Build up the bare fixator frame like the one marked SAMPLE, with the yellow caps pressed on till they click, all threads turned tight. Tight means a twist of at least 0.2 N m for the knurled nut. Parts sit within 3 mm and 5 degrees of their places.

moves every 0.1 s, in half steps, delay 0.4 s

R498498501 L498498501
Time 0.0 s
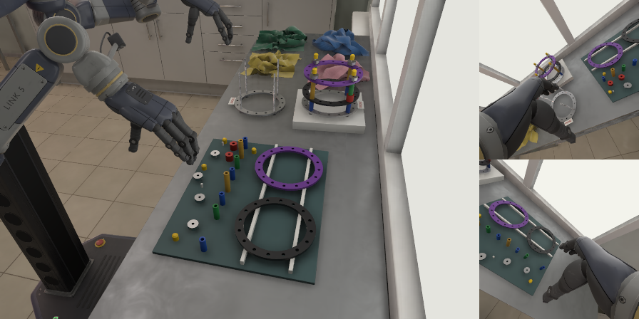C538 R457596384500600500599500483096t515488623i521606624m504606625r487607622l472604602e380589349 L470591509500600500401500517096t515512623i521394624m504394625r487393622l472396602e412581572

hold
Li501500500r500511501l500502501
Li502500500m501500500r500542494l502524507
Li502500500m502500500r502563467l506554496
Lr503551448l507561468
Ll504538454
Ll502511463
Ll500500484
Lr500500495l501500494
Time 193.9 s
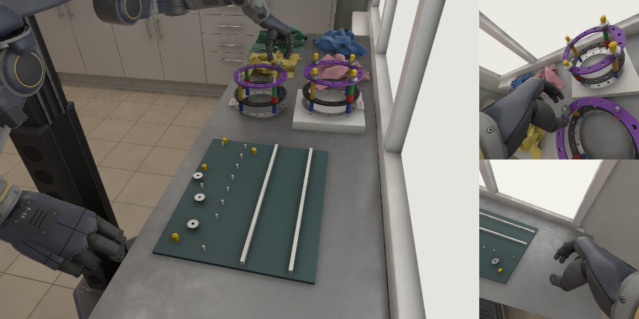C538 R443601333511594533594500467032t515523625i524570626m507570625r490540566l479539560e364607351 L524614537500600500403500474037t515479625i524427626m506428625r490460566l478460558e438580579

L447524410498510501500e539514475
L447524410498510501500e546510470
L447524412500510500500e552512463
L447524412500510500500e557518454
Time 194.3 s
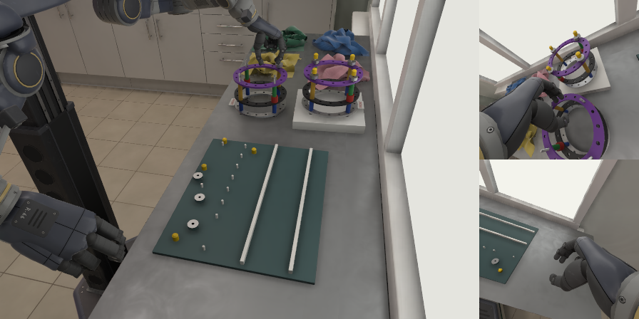C538 R443601333511594533594500467032t515523625i524570626m507570625r490540566l479539560e364607351 L514614520500600500402500482037t515479625i524427626m506428625r490460566l479461559e442580577

L445524410501510502500e564518445
L445524410501510502500e566516435
L447524412500510500500e562518426
L447524412498510501500e558520417
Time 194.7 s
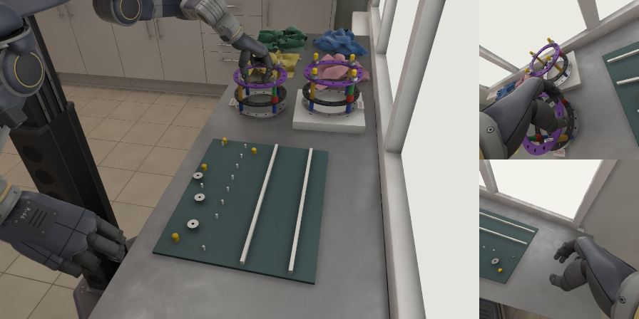C538 R443601333511594533594500467032t515523625i524570626m507570625r490540566l479539560e364607351 L503620499501600500401501489037t515479625i524427626m506428625r490460566l479461559e451583571

L447524412498510501500e553520406
L447524412500510500500e548520399
L447524410500510500500e540520394
L447524412500510500500e528522392
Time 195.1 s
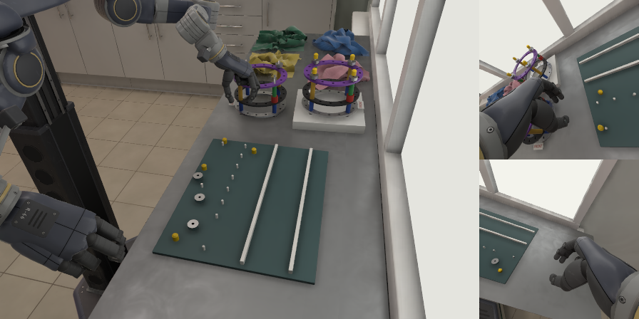C538 R443601332511594533594500467032t515523625i524570626m507570625r490540566l479539560e364607351 L491625480500600501400500497037t515479625i524427626m506428625r490460566l479461559e465587556

L445524412498510501500e516524393
L446522414498510501500e508518397
L450522417500508500500e501516400
L456524427500508500500e495512415
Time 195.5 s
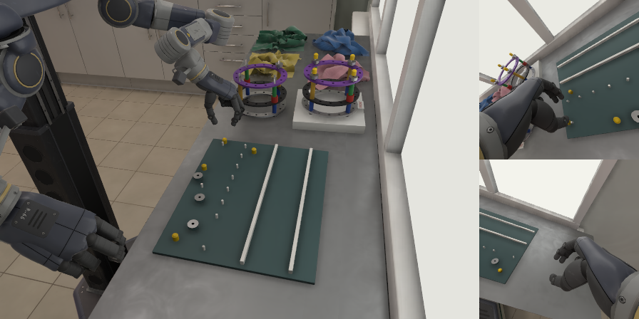C538 R443601332511594533594500467032t515523625i524570626m507570625r490540566l479539560e364607351 L480631459500600500400500504037t515479625i524427626m506428625r490460566l479461559e476591534

L464532446498508501500e490512441
L476534464497508499500
L489532485
L495524498498502501500
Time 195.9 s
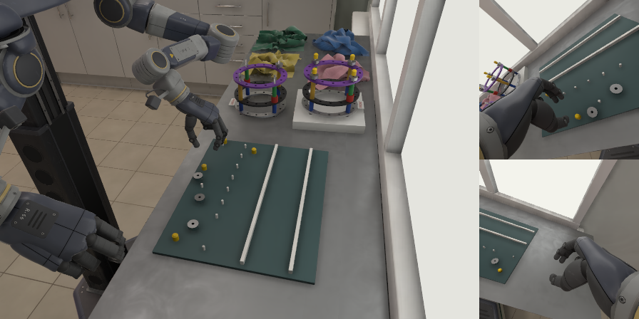C538 R443601332511594533594500467032t515523625i524570626m507570625r490540566l479539560e364607351 L468636440500600501401500511037t515479625i524427626m506428625r490460566l479461559e478596511

hold
hold
hold
L500518504
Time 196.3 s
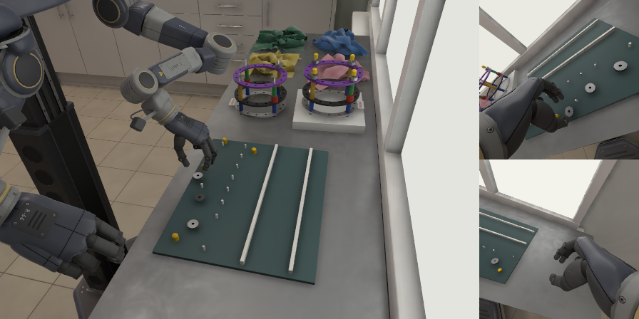C538 R443601332511594533594500467032t515523625i524570626m507570625r490540566l479539560e364607351 L463643431500600500401500516037t515479625i524427626m506428625r490460566l479461559e476598502

L500536506
L500536506
L499528503
L499516503e500500500
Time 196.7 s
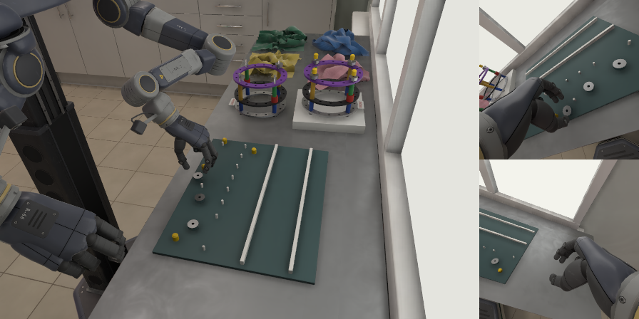C538 R443601332511594533594500467032t515523625i524570626m507570625r490540566l479539560e364607351 L463645431500600500401500516037t515479625i524427626m506428625r490460566l479461559e476599502

hold
hold
hold
hold
